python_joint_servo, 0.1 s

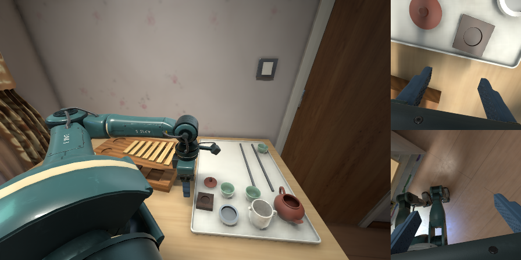R joints -4 121 30 109 -52 100 -148, 336 -344 1115, 0 0 -100, 0 -100 0, 110. L joints 92 91 -93 134 -91 89 -2, 296 349 877, 0 0 -100, -71 -71 0, 70. Torso joints 317. Base. Head 50 29. Camera 88 69 1272, 57 67 -48, 76 -65 0
right.servo_j([-0.070, 2.120, 0.519, 1.911, -0.902, 1.738, -2.575])
right.gripper.move(0.110)
left.servo_j([1.598, 1.590, -1.624, 2.343, -1.589, 1.556, -0.033])
left.gripper.move(0.070)
torso.move(0.317)
base.move(0.000, 0.000, 0.000)
head.move(0.864, 0.500)

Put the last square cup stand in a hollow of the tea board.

right.servo_j([-0.069, 2.120, 0.519, 1.911, -0.902, 1.739, -2.575])
left.servo_j([1.566, 1.428, -1.627, 2.317, -1.614, 1.522, 0.036])
head.move(0.866, 0.500)
